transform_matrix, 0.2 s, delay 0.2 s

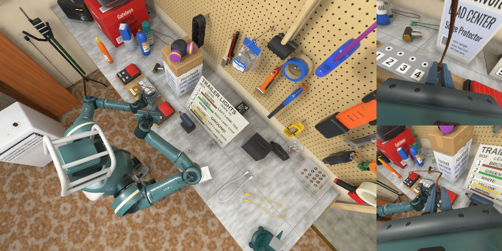R 422 83 363, 62 56 -54, 66 -75 -3, 10. L 545 290 77, 88 21 -41, 23 -97 -2, 11. Base. Camera 280 -355 1274, 22 24 -95, 74 -67 0
right matrix: 0.424 0.658 0.622 0.422 0.341 -0.753 0.563 0.083 0.839 -0.027 -0.543 0.363; gripper: 0.010
left matrix: 0.406 0.229 0.885 0.545 0.081 -0.973 0.215 0.290 0.910 -0.015 -0.414 0.077; gripper: 0.011
base: 0.000 0.000 0.000

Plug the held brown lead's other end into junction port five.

right matrix: 0.424 0.658 0.623 0.422 0.341 -0.753 0.563 0.083 0.839 -0.026 -0.543 0.363; gripper: 0.000
left matrix: 0.405 0.229 0.885 0.544 0.081 -0.973 0.215 0.290 0.911 -0.016 -0.412 0.078; gripper: 0.022
